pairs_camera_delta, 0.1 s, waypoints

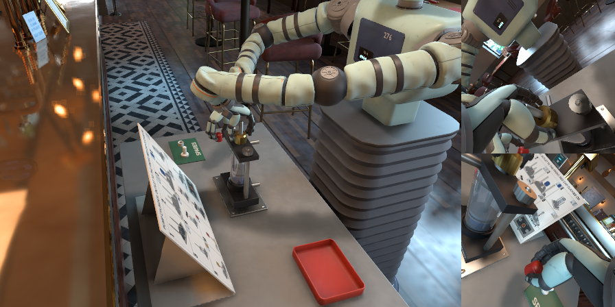R -39 -59 1190, -1 83 56, -79 34 -51, 17, tips 13 25 104, 20 55 105, 5 55 105. L 29 -55 1022, 0 82 57, -79 34 -51, 47, tips 13 -10 104, 20 -69 106, 6 -69 105. Base. Camera 750, 1 -83 -56

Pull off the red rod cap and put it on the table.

R: position x=+1 y=+61 z=+47 rotation rx=-0.1 ry=-0.4 rz=+0.2 grip=-15 thumb thumb_x=+2 thumb_y=+24 thumb_z=-9 index index_x=-1 index_y=-12 index_z=-3 middle middle_x=+0 middle_y=-13 middle_z=-5 | L: position x=+0 y=+2 z=+1 rotation rx=-0.2 ry=-0.2 rz=+0.1 grip=-1 thumb thumb_x=+0 thumb_y=+0 thumb_z=+0 index index_x=+0 index_y=+0 index_z=+0 middle middle_x=+0 middle_y=+0 middle_z=+1 | base forward=+0 left=+1 turn_left=+0.0
